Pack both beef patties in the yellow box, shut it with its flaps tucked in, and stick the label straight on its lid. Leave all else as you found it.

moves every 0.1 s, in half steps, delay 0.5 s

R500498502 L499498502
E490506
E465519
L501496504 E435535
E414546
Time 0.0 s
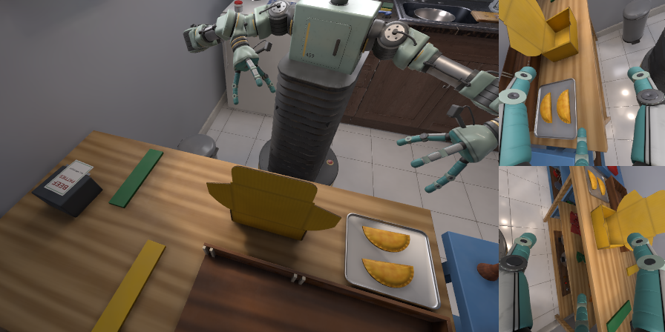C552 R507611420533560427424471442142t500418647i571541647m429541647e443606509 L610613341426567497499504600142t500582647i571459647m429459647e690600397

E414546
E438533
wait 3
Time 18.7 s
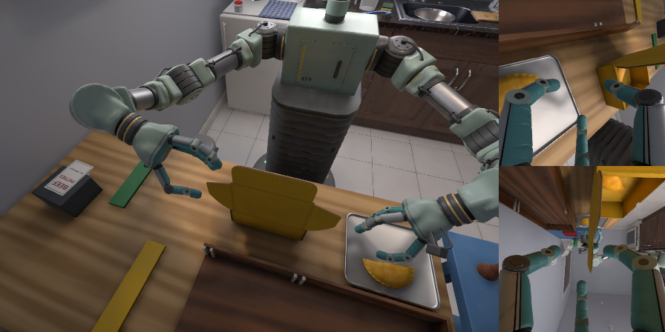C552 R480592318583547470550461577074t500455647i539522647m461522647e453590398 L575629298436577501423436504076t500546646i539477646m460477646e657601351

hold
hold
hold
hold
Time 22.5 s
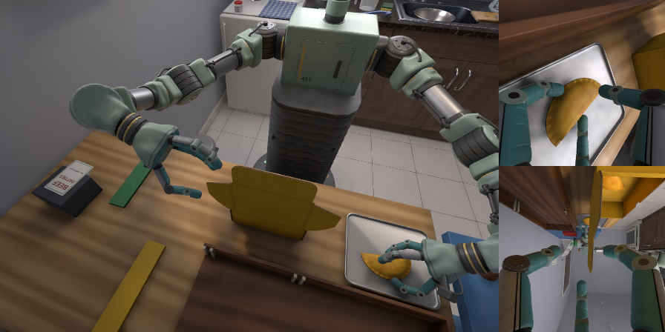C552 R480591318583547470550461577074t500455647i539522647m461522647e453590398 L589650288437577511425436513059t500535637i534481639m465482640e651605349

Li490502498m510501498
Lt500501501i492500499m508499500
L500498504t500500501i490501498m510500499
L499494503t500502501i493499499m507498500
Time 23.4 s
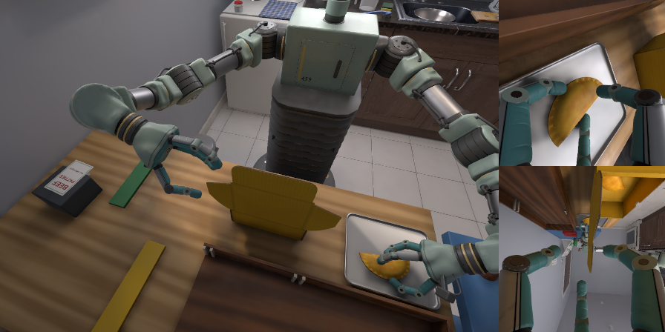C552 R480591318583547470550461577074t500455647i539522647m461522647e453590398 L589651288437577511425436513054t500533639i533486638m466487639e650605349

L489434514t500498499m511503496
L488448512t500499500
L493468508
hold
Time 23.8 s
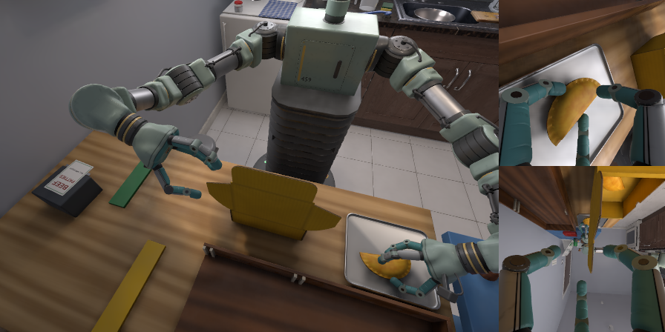C552 R480592318583547470550461577074t500455647i539522647m461522647e453590398 L589649288437577511424436513053t500532638i533485638m467484639e651604349

hold
hold
hold
hold
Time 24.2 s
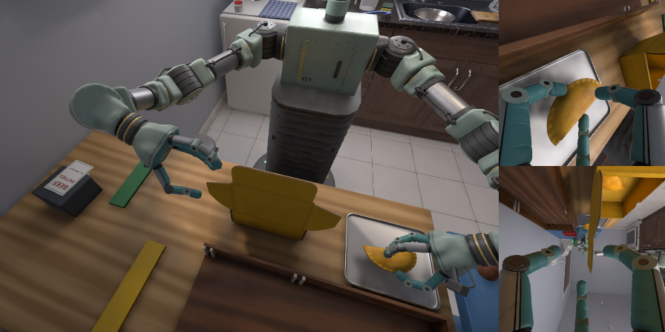C552 R480592318583547470550461577074t500455647i539522647m461522647e453590398 L587639290437577511425436513051t500530636i532486637m467485638e652600349

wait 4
L472480531497492499500
L443462557497484499500
L417446583496478500500
L408442591494476501500e521516512
L403444589495474503500e502516504
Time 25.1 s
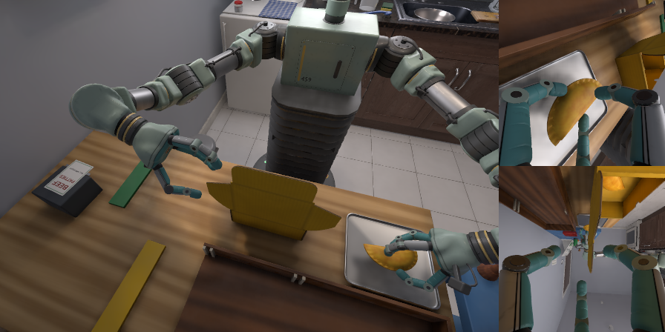C552 R480592318583547470550461577074t500455647i539522647m461522647e453590398 L587638290437577511425436513050t500529637i532486637m467485638e652599349

L398450585496474502500
L392456576496474502500
L387464570496474502500
L380472560496474500500
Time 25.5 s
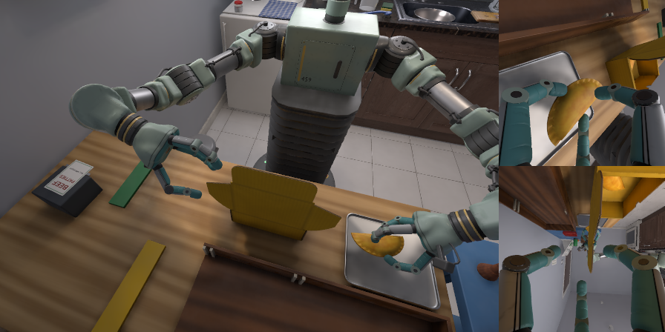C552 R480592318583547470550461577074t500455647i539522647m461522647e453590398 L578632299437577504423436508050t500529637i532486637m467485638e657601351

L374480552498474501500
L368486544498474501500
L366494540498474501500
L365496536497474499500
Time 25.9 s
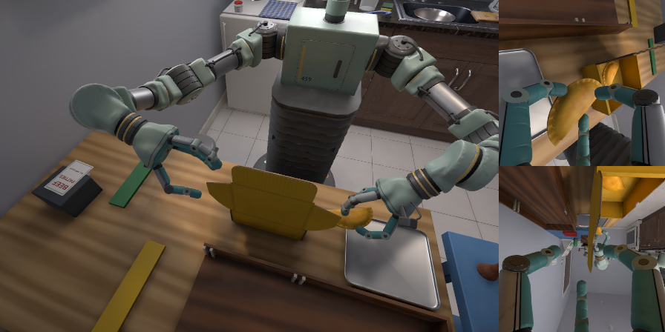C552 R480592318583547470550461577074t500455647i539522647m461522647e453590398 L560625312437577492423436498050t500529637i532486637m467485638e656602351

L368500535497474499500
L384512530497476499500e374506494
L408532525498482501500e398524503
L441560516498488501500e438544509
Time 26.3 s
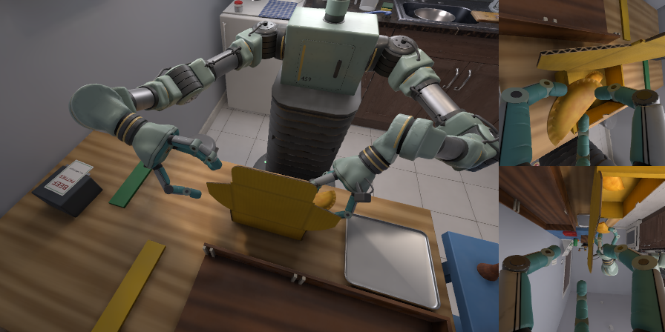C552 R480592318583547470550461577074t500455647i539522647m461522647e453590398 L539622320439577481424436488050t500529637i532486637m467485638e642601346

L471584509498494501500
L493592503
L501586502
L503566501
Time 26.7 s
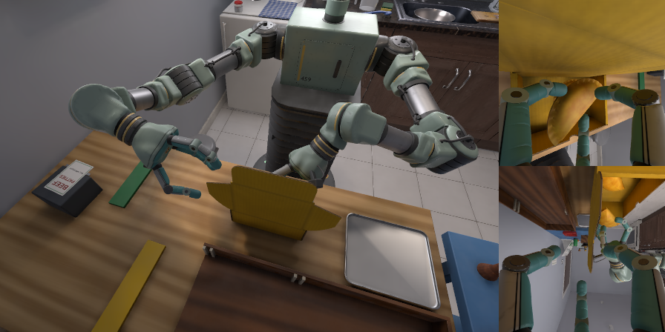C552 R479592318583547470550461577074t500455647i539522647m461522647e453590398 L517623325443577471426437478050t500529637i532486637m467485638e620599342

L502550504
L503528503
hold
hold
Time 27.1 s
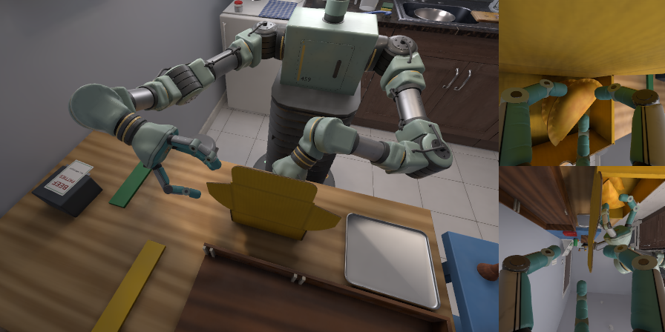C552 R480592318583547470550461577074t500455647i539522647m461522647e453590398 L511637326444577469427436475050t500529637i532486637m467485638e613607344

L503498501
hold
hold
hold
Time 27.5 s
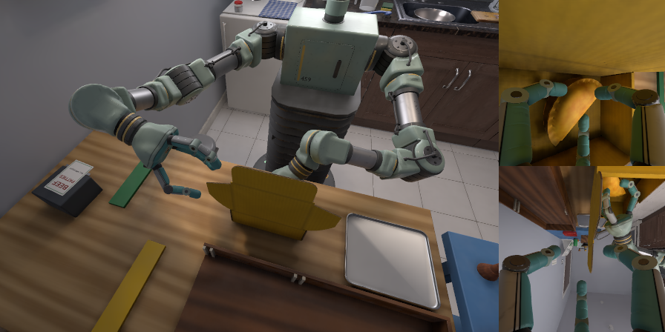C552 R479592318583547470550461577074t500455647i539522647m461522647e453590398 L511646326444577469427436475050t500529637i532486637m467485638e613614346

L503498501
L504498498
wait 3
L503494501i491502497m511503496
L503490501t500501501i493501500m508501499
L503486501t500507506i499497505m502498504
L503482501t500514509i506493509m495494508
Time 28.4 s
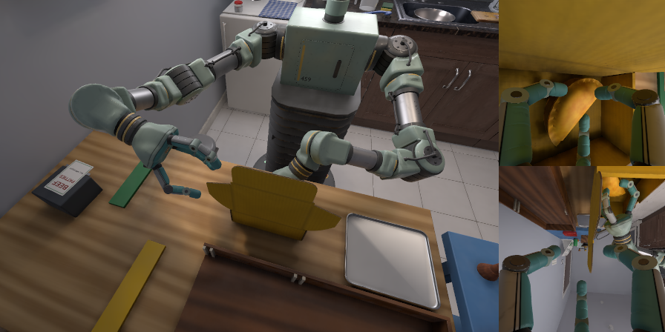C552 R479592318583547470550461577074t500455647i539522647m461522647e453590398 L511646326444577469427436475050t500529637i531486636m467486638e614615346

L503478503i508492508m493492508
L503468503t500508504i507493506m493492506
L502442504i503497502m497496502
L503412501
L507396501505498502500
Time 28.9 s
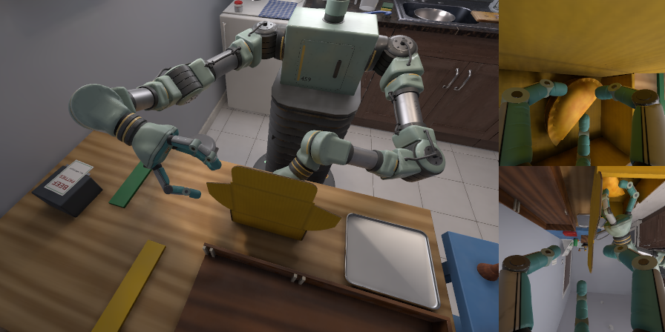C552 R479592318583547470550461577074t500455647i539522647m461522647e453590398 L511645326444577469427436475052t500531638i532486639m468485639e614614346

L516398501511494504500t500501501m501501500
L531414501520488506500
R505496502 L544430499528484507500t500501500
L553444500535482510500
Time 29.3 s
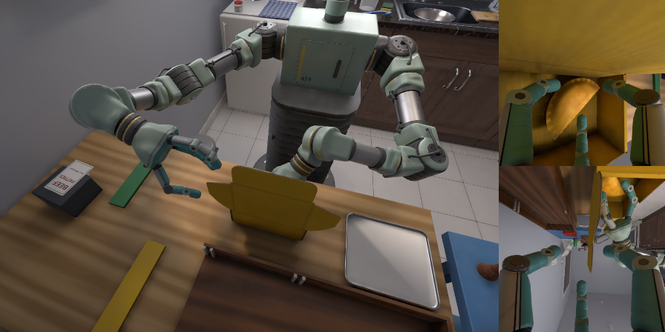C552 R480592318583547470550461577074t500455647i539522647m461522647e453590398 L512640326444577469427436475074t500544646i539477647m460477647e613611345

L556450498540482510500
L559456499543480511500
R503498503 L559456499543480511500
L559458499541478512500
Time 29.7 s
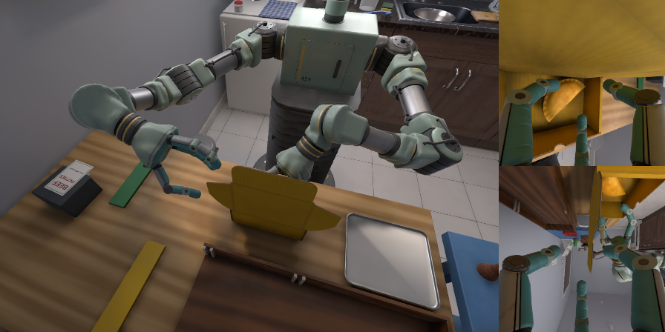C552 R479592318583547470550461577074t500455647i539522647m461522647e453590398 L513624326443577471429436470074t500545647i539477647m461477647e614600343

L560458496541478512500e537508503
L557458494541478512500e530512504
L556460492543478511500e526510503
L550462490543480511500e526504503
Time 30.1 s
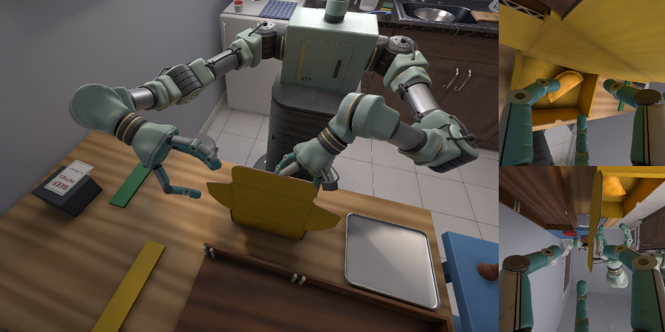C552 R480591318583547470550461577074t500455647i539522647m461522647e453590398 L522615326442579482437442449074t500545646i539477647m461478647e620598342

L547464487543480511500e526502503
L543464484541480512500e519502502
L540466481540478510500
L538468478540478510500
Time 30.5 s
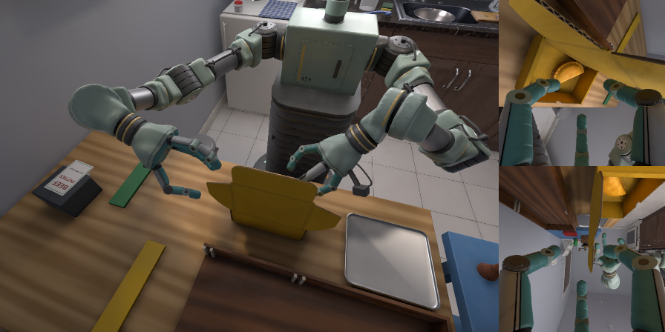C552 R479592318583547470550461577074t500455647i539522647m461522647e453590398 L532608325438578493449453429074t500545646i539477647m461478647e627599343

L532470474540478510500
L529472471543478511500
L524472467543478511500
L520474462541478512500
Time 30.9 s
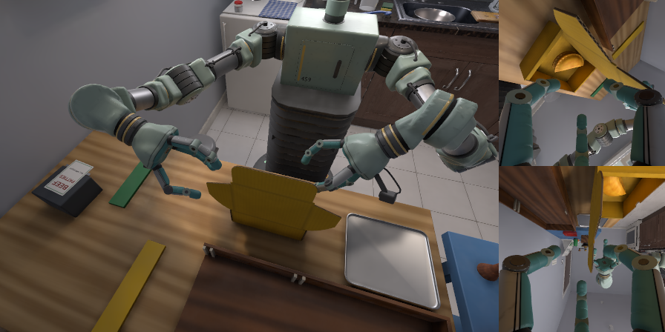C552 R480592318583547470550461577074t500455647i539522647m461522647e453590398 L540602323433574504461470413074t500545646i539477647m461478647e632599343

L516476459541480512500
L513478457541480512500
L511480457541480512500
L508480456540478510500
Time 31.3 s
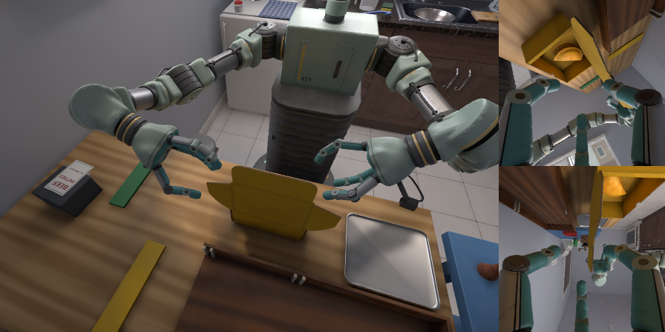C552 R480591318583547470550461577074t500455647i539522647m461522647e453590398 L545597319427568512474490404074t500545646i539477647m461478647e634600344

L503482454537480509500
L482492451530484508500
L461504450520488506500
L461508463511492504500
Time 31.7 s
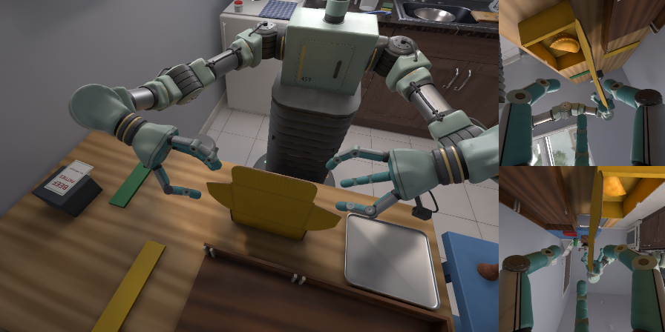C552 R480592318583547470550461577074t500455647i539522647m461522647e453590398 L548593312421559519486513402074t500545646i539477647m461478647e633599343

hold
hold
L503498503
hold
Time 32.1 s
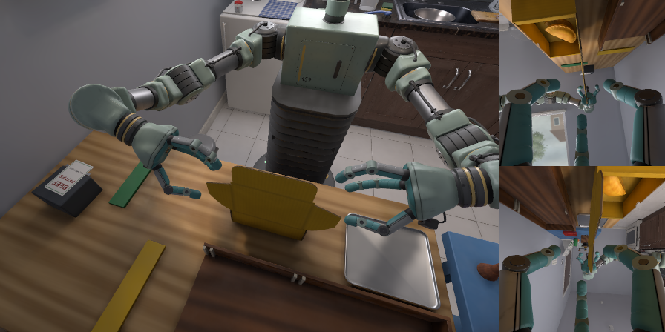C552 R480591318583547470550461577074t500455647i539522647m461522647e453590398 L548590304416549522496534406074t500545646i539477647m461478647e630598343

L503498503500500500500
hold
hold
R503498505
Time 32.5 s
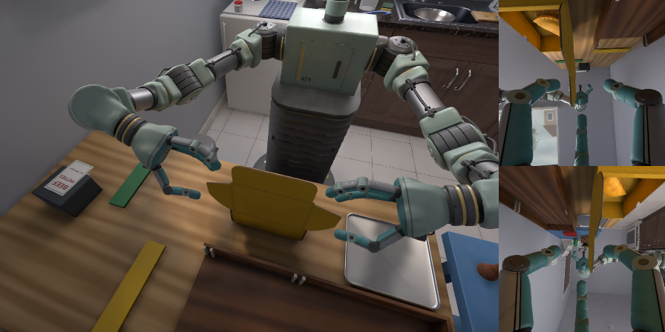C552 R479592318583547470550461577074t500455647i539522647m461522647e453590398 L543592299414547521498539408074t500545646i539477647m461478647e624596342

R503498505
hold
R502498504
hold
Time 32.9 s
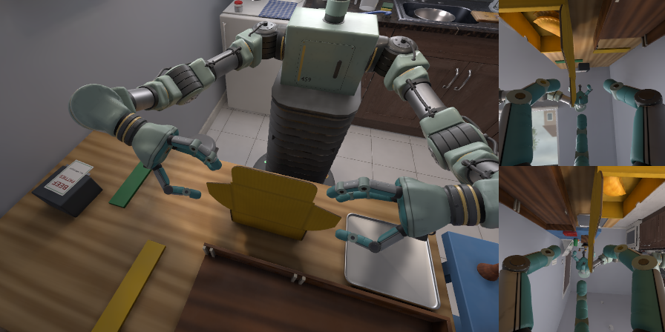C552 R480592318583547470550461577074t500455647i539522647m461522647e453590398 L543592299414547521498539408074t500545646i539477647m461478647e624596342

hold
R523514498 L482514508
R543530493498500501500 L463530515
R554540488494498501500 L449540519495502503500
R548534489487494501500 L455534517489506505500
R534520493477488502500 L468520512479512512500
R522508499466482503500 L483508510470516516500
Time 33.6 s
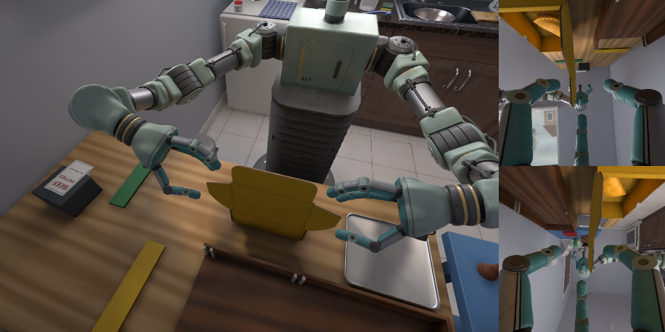C552 R479592318583547470550461577074t500455647i539522647m461522647e453590398 L543592299414547521498539408074t500545646i539477647m461478647e624596342

R514498507459480506500 L494500511462520518500
R511494510458480509500 L498494514459520517500e495516503
R511492515457480511500 L501494517458522515500
R510494517457480511500 L500494520458520515500
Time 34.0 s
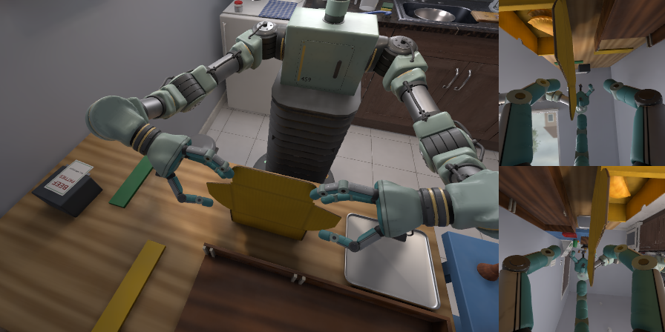C552 R486597316583547470549463579074t500455647i539522647m461522647e454597397 L536597301414546521497537407074t500545646i539477647m461478647e621601343

R511496519458480513500 L503494521458520513500
R512498521458480515500e497516503 L503498521457520511500i500503500
R512500521460480519500i500497500m501502500 L504500522455522508500m501498499
R511504519459478521500m502503500 L503504521456522505500i500505500
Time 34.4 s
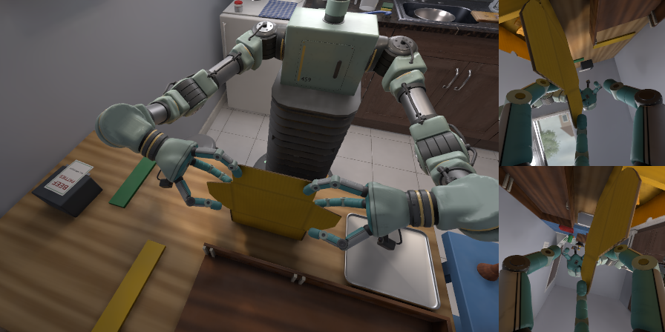C552 R489598316585542469541483590074t500455647i539522647m461522646e454600398 L534598302412543522484517403074t500545646i539477647m461478647e620604343

R511508519462478522500i501496500 L503508521455522503500m501497499
R510512517463478526500i501495500m503503500 L502512519455520499500i501505500
R510518517468478530500m503504500 L502516519457520493500i502505500m502496500
R509522515474480534500i503495501 L503522516458520486500i503505500
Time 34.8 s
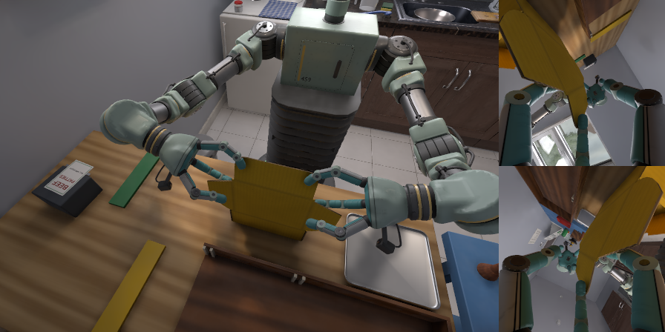C552 R491598319586541469530508595075t500455647i539525646m460521646e453603400 L534597305411541522472492404075t500545646i539474647m460479647e622606344

R506528513485484538500 L504528514467516476500i504504500m503496501
R502532510497490541500i504497501m504505501 L506532508474512468500
R498534510508494545500m504505500 L508534507481506460500i504503500m504497500
R497534508512498545500i503499500m504504500 L509532505485502458500i504502500
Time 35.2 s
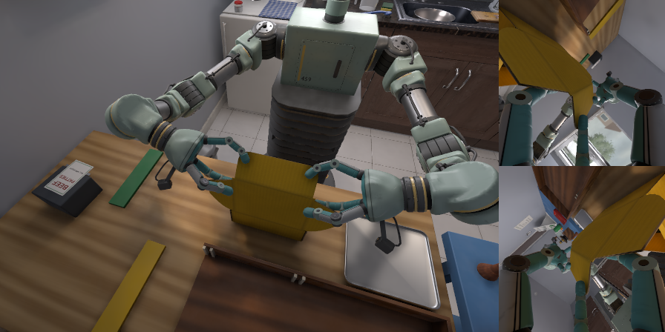C552 R492599322584545470516532593074t500455647i537524646m459521646e451604401 L534599309413545522461468414074t500545646i537476646m459479646e624607344

R496524506511498533500 L509522505489500467500i504501500
R500512504 Lm503499500
R502502504501500506500i500502500m503500500 Li502499500
Ri499502500 Lm502501500
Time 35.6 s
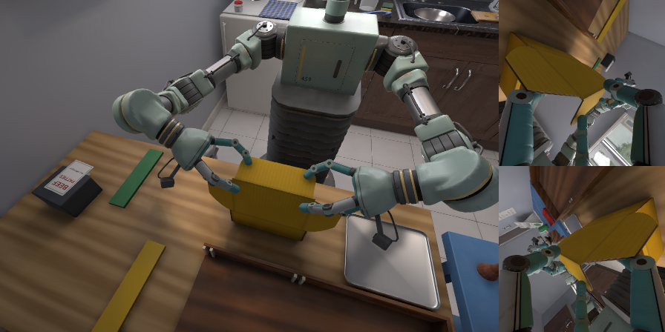C552 R493603324577558473499544590073t500455647i538521647m460522647e450602402 L535604311421559520449456426074t500545646i538479646m460477647e625603343

Rm503499500 Li499498500
Li498498500
R501500502500500500500m503499500 L501498502i498498500m501502500
Rm503498500
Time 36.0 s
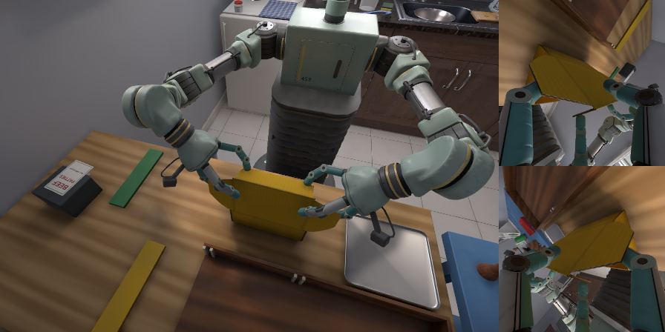C552 R492609325563574478489537592075t500455647i540520647m461525647e450596401 L537609311435574516440462429075t500545646i541481646m462475646e624596342

R502492504503500507500 L502492504498500492500
R501478506508502523500m502498499 L503478505496500478500
R502464508512500536500 L503464507492500464500
R502456508516500543500 L503456507489500457500m500501500
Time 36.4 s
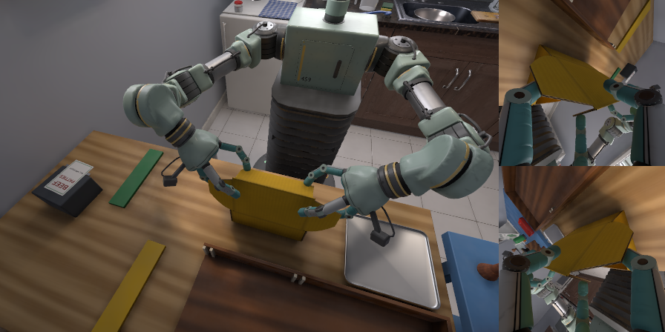C552 R492609325563575477489537592074t500455647i540522647m462525647e450596401 L537609311435574516440463429075t500545646i541479646m462476646e624596342

R503454505514496544500 L503454505486502456500
R504454500511492543500m502500500 L499454503484508457500m499500500
R506460495503482536500 L496460500484518466500
R509472491496472524500 L490472498483530482500
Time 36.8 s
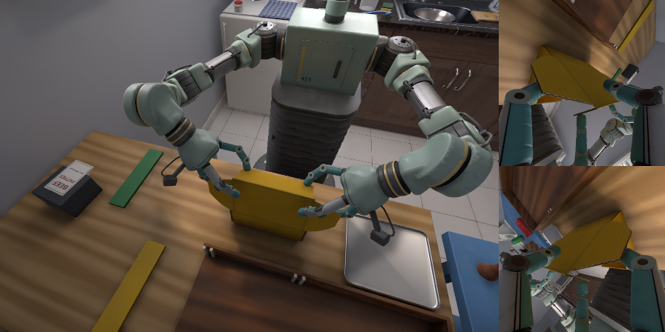C552 R492608325560577479488535593074t500455647i540522647m462523647e450594401 L537608311438577516438465430074t500545646i540478646m462477646e623593342

R511484490489462514500 L486484498484538494500
R515492491485456507500m501501501 L484492499484542503500
R515498491482454504500 L483498501485544507500
R516504492480456500500m500501501e509514487 L486504502485544511500
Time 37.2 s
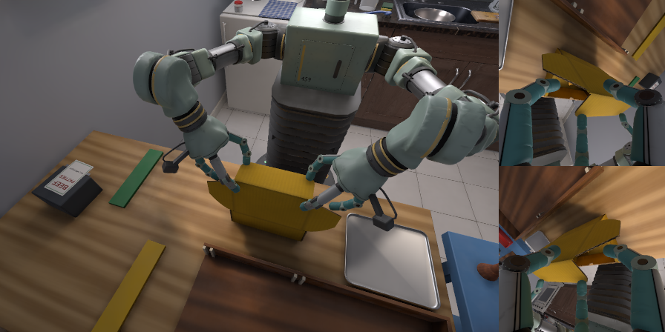C552 R491601326539591487479523595073t500455647i540522647m462522646e455578397 L538601312460591510430477433074t500545646i540478646m462478646e615576343

R511518495485470496500 L492516502491530513500
R501536497494496487500 L502534499500504515500e516552486
R490546502503520483500 L512544497512480512500e527568487
R486544504509536481500m501499500 L516542497518464511500
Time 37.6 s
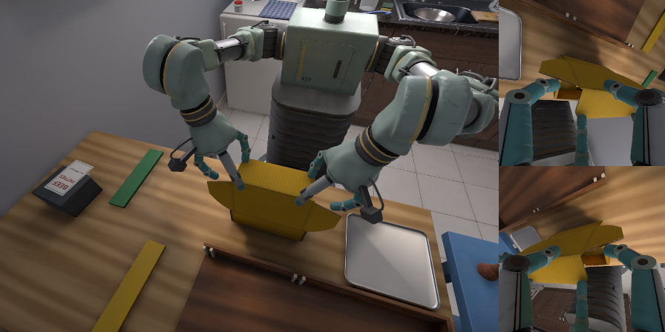C552 R493598324531595490459523588073t500455647i540522647m462522646e460570394 L535598311469595508417477450074t500545646i540478646m461478646e607567345

R486534509511542482500 L517532499521460508500
R488526512514544483500 L516524501521458508500
R491520513514544483500i499501499 L518520505523458507500
R492516512515542480500m501498499 L517516508524458509500
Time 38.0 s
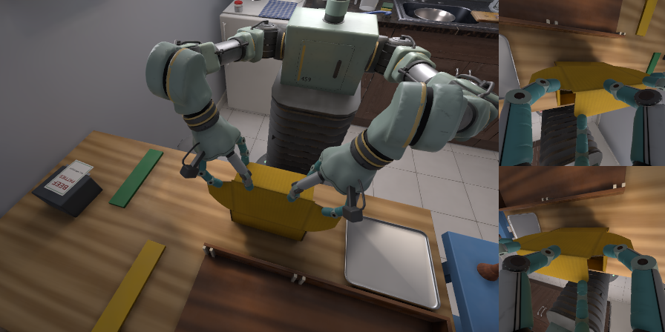C552 R494600323535593488444531576074t500455647i540522647m461523647e460573393 L533600311464593509411469468074t500545646i540478646m461478646e608570344

R495514513514540478500 L515514508525460511500i499498500
R498512514515538475500i499503500m502497499 L511512510526462512500
R503512516517538475500i500504500 L506512513527464512500i498496501m502502500
R507512515519538474500i500505501m504496500 L503512516530464513500i499495501
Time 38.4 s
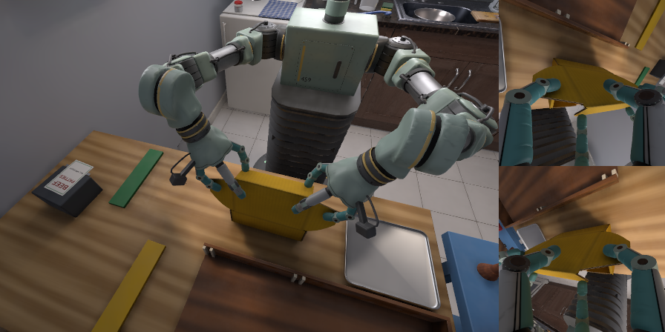C552 R492607323542590485465531588075t500455647i540521647m461524647e455582396 L536607310457590511422469446074t500545646i540478646m461477646e614580342

R513514514520536471500i500506501 L498514521531466514500i499494501m503503500
R519516513518532467500i500507501m503495500 L493516523534468515500m503504500
R529518511516526464500m503495500 L485518525532474521500i498494501
R536520507510520460500i499506500m502495500 L475520527532482527500i499494501m502504500
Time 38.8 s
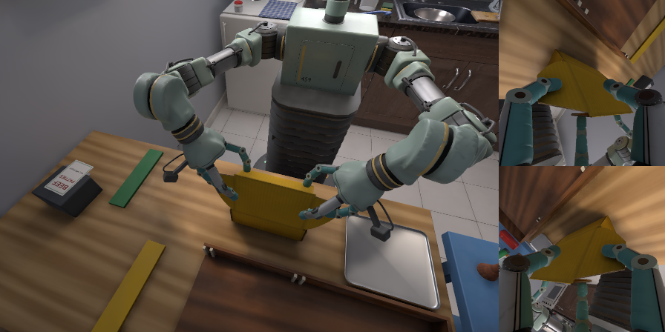C552 R491609325548586482490526596074t500455647i539519646m459525646e452589399 L538609311449585512439474425075t500545646i540480646m459476647e620588342

R536518506506514464500i499505500m502495500e514572502 L473518523525488526500
R526512503502508477500 L480510518516494519500i498496500m501503500
L489502510
Ri499501500
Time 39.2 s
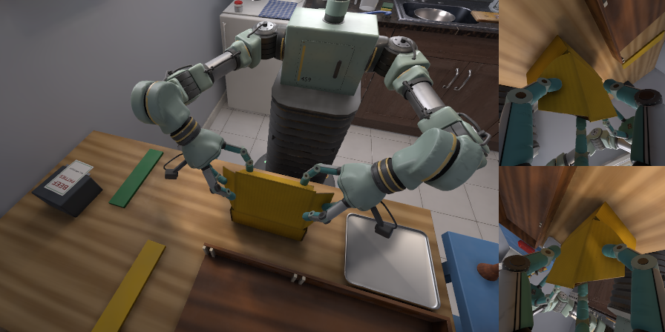C552 R492611327558579480513515598074t500455647i539521646m461524646e450597402 L538611313440579515457484411074t500545646i539480646m461476647e623596342

Ri499500500m502499500 Li498500499
Ri498499500m501500500 Li498501499
R508502507495496503500i498498501 L501502511496504500500m500499500
R512512521486486509500m501501501 L504510522484514499500i497502500
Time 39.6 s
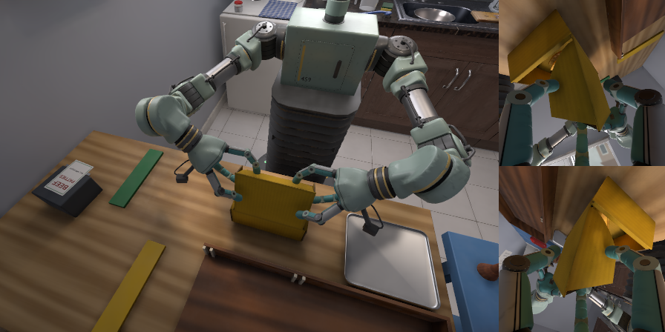C552 R497614328570567477524507597074t500455647i539526646m461520646e450608403 L534614317429567521466494406075t500545646i539475647m462479647e624607344

R517520532481478516500i498497501m501502501 L506520532475524498500i497502500
R517526536477472522500 L507526539468530497500i498502500m500499500
R514526535476470524500i499498500m502501500 L508528536466532494500i499502500
R511528533478470528500 L509530533465532490500e504500500
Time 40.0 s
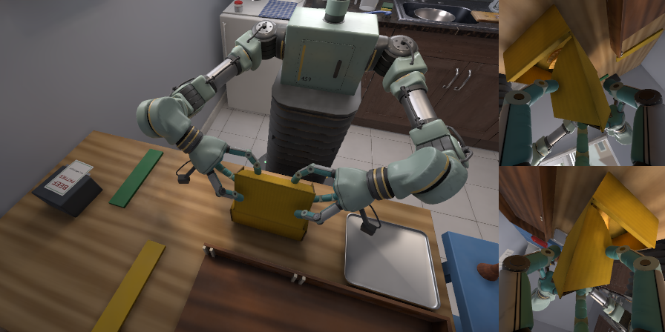C552 R498614328571566477525506597074t500455647i540526646m462520646e451609403 L533614317428566521467493406075t500545646i540474647m462479647e624608344

R508532532482468528500i499499499 L513530527469532486500
R503534530488468532500 L516534526474532481500t500499500m501499500
R497536528487472530500m502500499 L521536521473528484500
R495538527480478524500t500504500 L522540519470522492500t500498500i500501500m501500500
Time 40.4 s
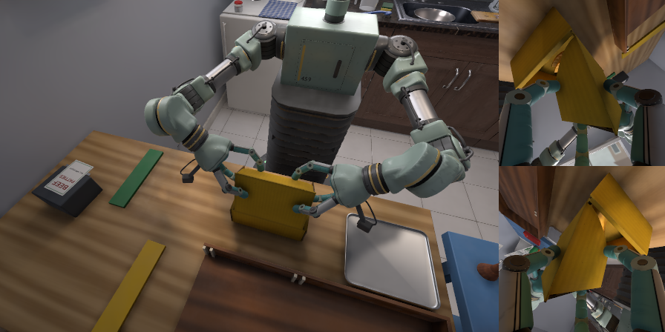C552 R500617332569569478514517598074t500455647i539523647m461522647e449610406 L534617321431569521457483411074t500545646i538476646m461478647e626609344

R495542527469482519500i501500500 L521542517464516503500t500497500
R496544524461488516500i501501500 L519542518460512510500i501500500
R501538526469492510500t500505499m501498499 L515538522468508508500t500496500m502502500
R504532527493496503500i495497499m504496499 L514530525491504500500t500497500i498501500
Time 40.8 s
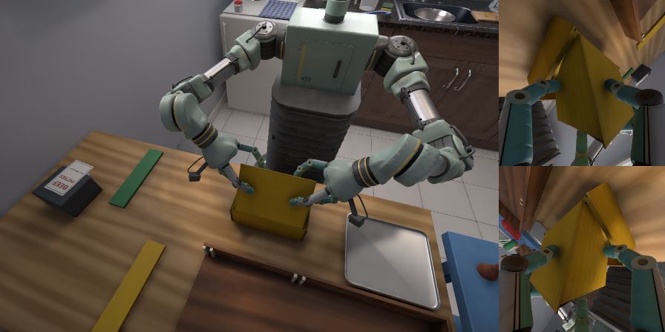C552 R501623337560578481492529595076t500452647i539522647m461523647e447609408 L536622326440578519440472426075t500547646i538477646m461477647e627608344

R505528529518500496500t500507499i492495499m507494499 L511528528516502492500t500493499i492505499m507505499
R506532528539502493500 L510530526534498484500m507505499
R506530522539504493500i495497499 L507530521536498483500t500492499i493504498
R504520514529502495500 L504520514527498487500
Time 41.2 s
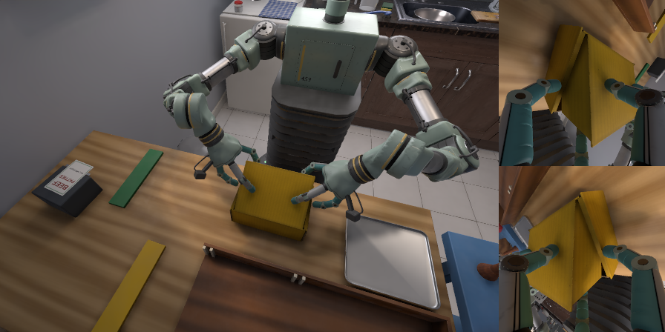C552 R500630341552582476477541588075t500452647i538522646m461524646e444612414 L539630329443581510431459440076t500547647i538478646m460476647e633611346

R500494509t500509499i496498499m507495499 L507494506t500492499i496502496m506505498
R492458506507500501500i497499500m505497499e502478486 L512458501t500495499i499500497m504502499
R485424507i499500501m504499500 L516422497t500497500i501499498m502501500
R481396507t500497501i509505502m494504501 L520396495t500506501i511494504m493496501
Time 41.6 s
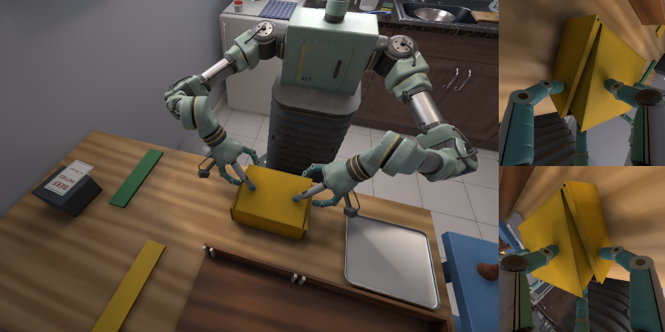C552 R500635346552582478476539589068t500453646i532519646m464522646e443616417 L541635333445582512430461441068t500546646i533481646m463478647e635614347

R485406509t500494501i511506501m491505501 L519406498t500506501
R490438507t500494501i509505501 L513440500
L507474501
hold
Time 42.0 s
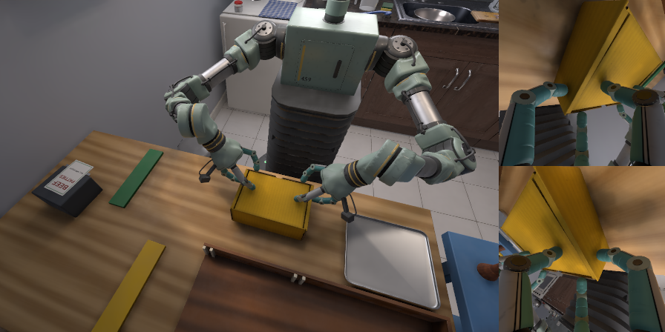C552 R500636348554583488477528593056t500460646i529517645m469518645e443614415 L542636334449583521428472436056t500539646i528484642m468482645e633613346

hold
hold
hold
hold
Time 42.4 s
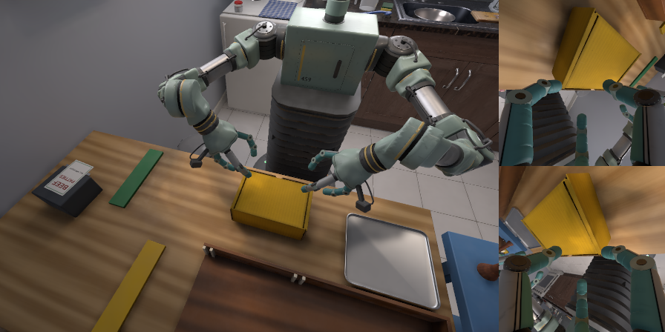C552 R497621349553584489477527593070t500456647i537522646m463521646e442605413 L545621334449583521428472436072t500545646i538478646m462478646e634603344

hold
hold
R460498514494514496500t500509500i493496500m507496501 L490496492503492501500
R418500527488528492500t500512500i490494500m510494501 L479492479505484502500e472508497
R380502540483542488500t500512500i489494500m510494501 L468490469506478504500
